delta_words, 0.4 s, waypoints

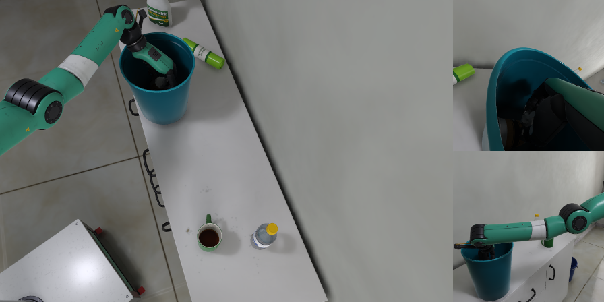R -140 1011 731, -4 100 0, 88 3 -47, 35, tips 22 28 153, 30 82 154, 6 85 154. Camera 1161, 8 91 41, 100 -9 0

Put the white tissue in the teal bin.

R up 10 tipaway 0 open 6t500496500i500503500m500503500
